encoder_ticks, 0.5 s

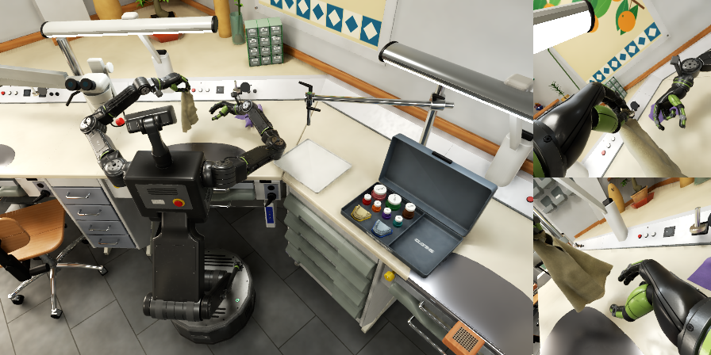R joints 71 38 -63 76 122 -48 20, 582 -54 140, -31 85 -43, 94 34 0, 50, tips 15 15 124, 23 80 125, 6 80 125, -10 40 66, -22 39 59. L joints 99 43 -71 99 82 -44 19, 563 49 305, 40 -41 -82, -57 58 -57, 0, tips 17 -46 121, 22 -59 125, 5 -52 123, -10 -43 56, -22 -42 51. Torso joints 358. Base. Camera -938 -536 1235, 69 10 -71, 8 -99 -6
2855,2482,1332,2914,3437,1505,2280,50,15,15,124,23,80,125,6,80,125,-10,40,66,-22,39,59,3173,2537,1244,3175,2982,1550,2261,0,17,-46,121,22,-59,125,5,-52,123,-10,-43,56,-22,-42,51,358,0,0,2048

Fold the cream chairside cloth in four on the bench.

2893,2347,1368,2703,3505,1284,2119,40,15,20,124,23,76,125,6,77,125,-10,40,66,-21,39,60,3172,2543,1248,3203,2980,1547,2275,0,20,-71,107,20,-41,118,5,-42,117,-11,-43,56,-21,-41,51,358,0,0,2048
